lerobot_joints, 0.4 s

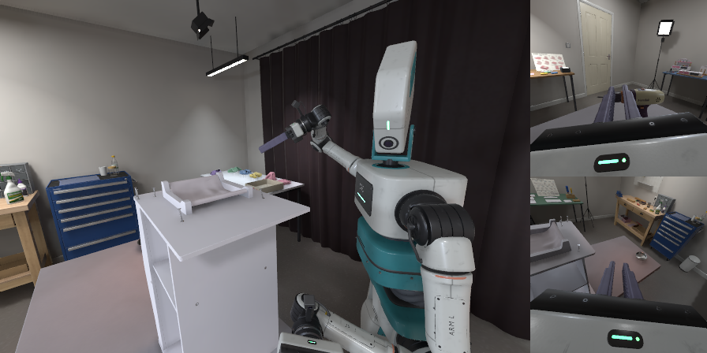R joints 122 43 -70 119 -107 94 66, 497 -139 618, 87 10 -47, 13 -99 3, 18. L joints -4 19 -12 113 -78 -113 -94, 303 508 245, -10 99 0, 98 10 20, 18. Torso joints 401. Base. Camera 331 732 703, 18 -96 -22, -98 -17 -3
{"right_j1.pos": 122.0, "right_j2.pos": 42.8, "right_j3.pos": -70.1, "right_j4.pos": 118.5, "right_j5.pos": -107.4, "right_j6.pos": 93.7, "right_j7.pos": 65.6, "right_grip.pos": 14, "left_j1.pos": -4.3, "left_j2.pos": 18.8, "left_j3.pos": -11.5, "left_j4.pos": 113.4, "left_j5.pos": -78.2, "left_j6.pos": -113.3, "left_j7.pos": -94.3, "left_grip.pos": 14, "t1.pos": 401.0, "forward.pos": 0.0, "left.pos": 0.0, "turn_left.pos": 0.0}

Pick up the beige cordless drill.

{"right_j1.pos": 121.9, "right_j2.pos": 42.9, "right_j3.pos": -70.2, "right_j4.pos": 118.5, "right_j5.pos": -107.5, "right_j6.pos": 93.7, "right_j7.pos": 65.6, "right_grip.pos": 14, "left_j1.pos": -1.2, "left_j2.pos": 6.4, "left_j3.pos": 0.4, "left_j4.pos": 92.9, "left_j5.pos": -83.9, "left_j6.pos": -99.9, "left_j7.pos": -80.4, "left_grip.pos": 50, "t1.pos": 401.5, "forward.pos": 0.0, "left.pos": -0.1, "turn_left.pos": 0.0}
